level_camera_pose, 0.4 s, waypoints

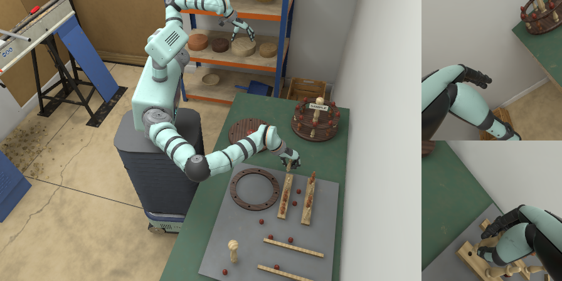R 236 1038 760, 0 100 0, 98 -1 -22, 11, tips 13 26 104, 20 49 106, 5 51 105. L 93 867 1437, 0 100 0, -99 0 10, 81, tips 13 10 103, 18 -89 104, 3 -90 105. Base. Camera 2014, -6 75 66, 100 8 0
R559760440500600500598499478011t500500500i500500500m500500500 L523717609500600500401500510081t500500500i500500500m500500500 B500500500

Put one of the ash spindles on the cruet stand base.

R552757461500600500599500484000t501511497i499496498m500496498
